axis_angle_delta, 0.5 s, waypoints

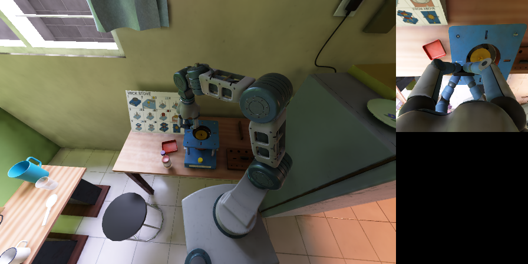R 474 103 234, 0 0 -100, -88 -48 0, 14, tips 0 -15 157, 16 0 156, 0 17 156, -18 0 157. Base. Head -11 52. Camera 14 149 771, 60 -12 -79, -19 -98 0

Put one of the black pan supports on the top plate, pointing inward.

position: 0.0 0.1 -0.6; rotation: 0.61 -0.57 0.56 0.6; gripper: 0.0; thumb: 0.0 1.1 -0.6; index: -1.5 0.0 -0.9; middle: 0.0 -1.6 -0.9; ring: 1.7 0.0 -0.9
base: 0.0 0.0 0.0
head: 0.1 0.0
